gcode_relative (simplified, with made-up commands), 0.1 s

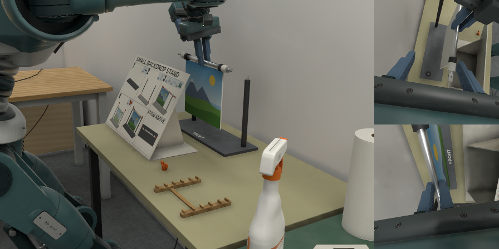R 531 15 245, 19 2 -98, -98 1 -19, 12. L 579 141 300, 0 -65 -76, -100 1 -1, 80. Base. Camera -153 -1073 465, 48 82 -31, 87 -50 2

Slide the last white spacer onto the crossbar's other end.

T1 G91 G1 X3.2 Y-0.1 Z-1.0 A0.0 B0.0 C0.0 S0.2
